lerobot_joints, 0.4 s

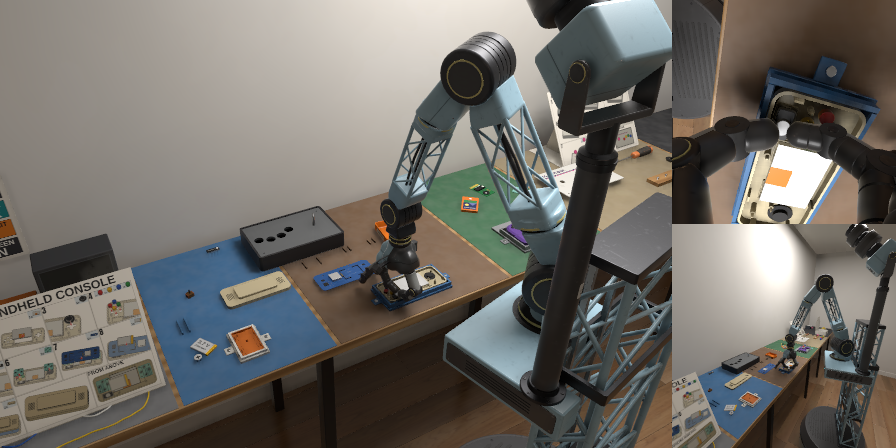R joints -28 22 -17 140 19 20 -8, 461 85 30, 0 0 -100, 100 2 0, 5, tips 0 -16 158, 30 111 167, 0 12 160, -30 111 167. Torso joints 488. Base. Camera -438 1036 1115, 65 -53 -55, -65 -76 -3
{"j1.pos": -27.5, "j2.pos": 21.6, "j3.pos": -17.4, "j4.pos": 140.0, "j5.pos": 19.1, "j6.pos": 20.4, "j7.pos": -7.8, "grip.pos": 4, "thumb_x.pos": 0.0, "thumb_y.pos": -16.3, "thumb_z.pos": 157.8, "index_x.pos": 30.3, "index_y.pos": 111.2, "index_z.pos": 167.3, "middle_x.pos": 0.0, "middle_y.pos": 12.3, "middle_z.pos": 159.6, "ring_x.pos": -30.3, "ring_y.pos": 111.4, "ring_z.pos": 167.1, "t1.pos": 487.8, "forward.pos": 0.0, "left.pos": 0.0, "turn_left.pos": 0.0}

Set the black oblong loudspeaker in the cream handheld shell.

{"j1.pos": -27.3, "j2.pos": 21.8, "j3.pos": -17.0, "j4.pos": 140.1, "j5.pos": 19.3, "j6.pos": 20.0, "j7.pos": -7.9, "grip.pos": 0, "thumb_x.pos": 0.0, "thumb_y.pos": -14.5, "thumb_z.pos": 157.0, "index_x.pos": 30.3, "index_y.pos": 111.7, "index_z.pos": 167.1, "middle_x.pos": 0.0, "middle_y.pos": 9.5, "middle_z.pos": 158.4, "ring_x.pos": -30.3, "ring_y.pos": 111.1, "ring_z.pos": 167.3, "t1.pos": 487.8, "forward.pos": 0.0, "left.pos": 0.0, "turn_left.pos": 0.0}
